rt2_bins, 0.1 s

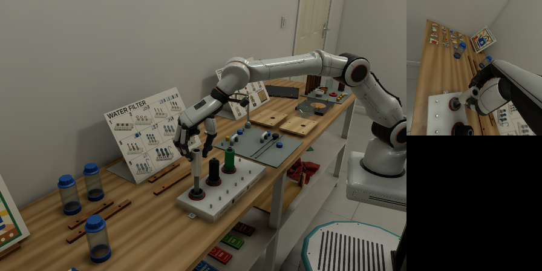R 685 505 986, 2 2 -100, 78 63 2, 29, tips 21 41 176, 34 91 178, 9 91 178, -15 61 79, -31 59 72. Base. Camera 296 1364 1517, 35 -83 -44, -92 -39 0

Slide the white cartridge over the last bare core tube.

0 128 128 119 128 128 128 229 128 128 128 128 128 128 128 128 128 128 128 128 128 128 128 128 128 128
